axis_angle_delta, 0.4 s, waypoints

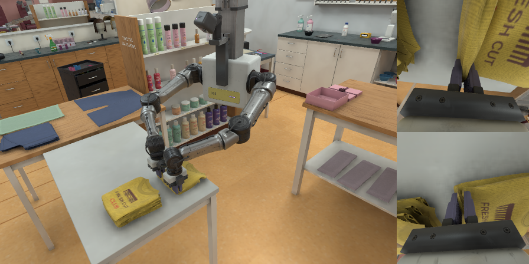R 629 -62 34, 0 0 -100, -95 31 0, 9. L 674 74 32, 0 0 -100, -95 31 0, 9. Base. Camera 1312 659 831, -71 -49 -51, -55 84 -5

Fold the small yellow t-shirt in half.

right position: 0.0 0.0 0.0; rotation: -0.02 0.03 -1.00 0.2; gripper: 2.4
left position: 0.0 0.0 0.0; rotation: -0.06 -0.16 -0.99 0.3; gripper: 2.4
base: 0.0 0.0 0.0
